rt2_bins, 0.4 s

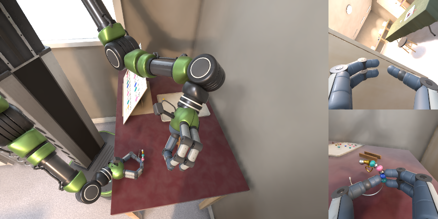R 462 -91 44, 78 60 -17, 63 -76 17, 6, tips 0 -12 128, 12 11 130, -12 11 130. L 614 -196 413, 10 -99 -12, -43 7 -90, 16, tips 0 17 129, 12 -16 130, -12 -16 130. Base. Camera 625 -303 732, -20 61 -77, 94 35 2

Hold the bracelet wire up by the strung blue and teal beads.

0 124 125 130 147 106 125 255 128 128 128 128 128 128 128 128 128 128 128 128 128 128 128 223 128 128 128 128 128 128 128 128 128 128 128 128
